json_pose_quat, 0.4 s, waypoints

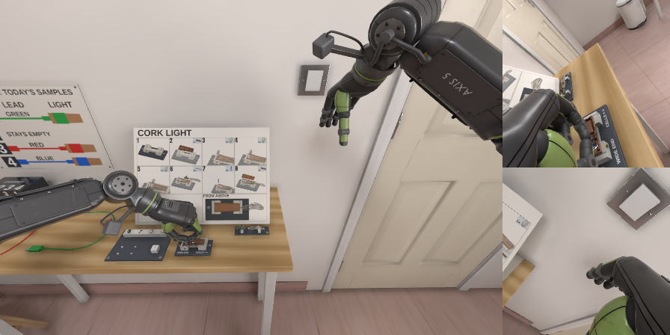R 550 -204 1109, 0 0 -100, 100 0 0, 96, tips 15 -12 123, 21 106 124, 4 106 125, -13 107 122, -28 104 102. L 471 161 826, 1 -13 -99, -10 99 -13, 0, tips 18 -39 106, 20 -50 107, 6 -45 64, -10 -42 58, -22 -42 52. Base. Camera 112 -1 1273, 86 -2 -52, -2 -100 0
{"right": {"position": [0.550, -0.204, 1.109], "rotation": [0.001, -0.707, -0.707, 0.001], "gripper": 0.096, "thumb": [0.015, -0.012, 0.123], "index": [0.021, 0.106, 0.124], "middle": [0.004, 0.106, 0.125], "ring": [-0.013, 0.107, 0.122], "little": [-0.028, 0.104, 0.102]}, "left": {"position": [0.471, 0.161, 0.826], "rotation": [0.003, -0.048, 0.997, -0.065], "gripper": 0.000, "thumb": [0.018, -0.039, 0.106], "index": [0.020, -0.050, 0.107], "middle": [0.006, -0.045, 0.064], "ring": [-0.010, -0.042, 0.058], "little": [-0.022, -0.042, 0.052]}, "base": [0.000, 0.000, 0.000]}

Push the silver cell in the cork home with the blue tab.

{"right": {"position": [0.549, -0.204, 1.109]}, "left": {"position": [0.471, 0.162, 0.825], "thumb": [0.018, -0.043, 0.104], "index": [0.019, -0.047, 0.105], "ring": [-0.011, -0.042, 0.057], "little": [-0.021, -0.042, 0.052]}}
